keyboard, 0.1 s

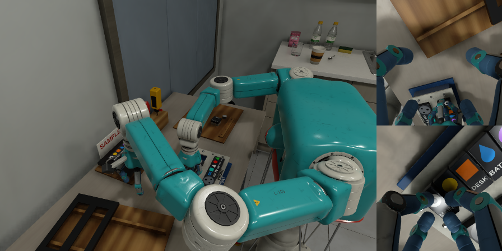R 2 679 618, -1 100 1, 91 1 -42, 19, tips 0 -17 123, 17 0 123, 0 16 122, -17 0 123. L -130 510 449, 0 100 0, -100 0 -5, 76, tips 0 45 123, 44 0 123, 0 -45 123, -44 0 123. Base. Camera 757, 0 59 81, 100 0 0

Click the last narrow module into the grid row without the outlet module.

R> f5 i1 z3
